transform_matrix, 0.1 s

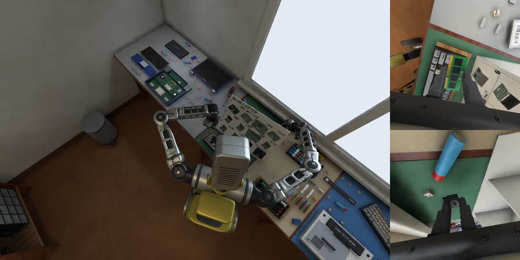R 586 -288 52, 19 60 -78, -95 30 0, 16. L 411 151 157, 0 0 -100, 92 -40 0, 29. Base. Camera -116 64 1268, 39 15 -91, 30 -95 -2
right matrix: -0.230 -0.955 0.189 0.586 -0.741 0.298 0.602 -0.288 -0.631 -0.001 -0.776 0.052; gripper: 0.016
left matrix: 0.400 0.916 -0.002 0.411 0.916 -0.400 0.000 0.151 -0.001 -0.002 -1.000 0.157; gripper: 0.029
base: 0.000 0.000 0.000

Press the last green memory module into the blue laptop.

right matrix: -0.162 -0.976 0.143 0.569 -0.761 0.216 0.612 -0.313 -0.628 -0.010 -0.778 0.076; gripper: 0.000
left matrix: 0.587 0.810 -0.002 0.411 0.810 -0.587 0.000 0.151 -0.001 -0.002 -1.000 0.153; gripper: 0.000
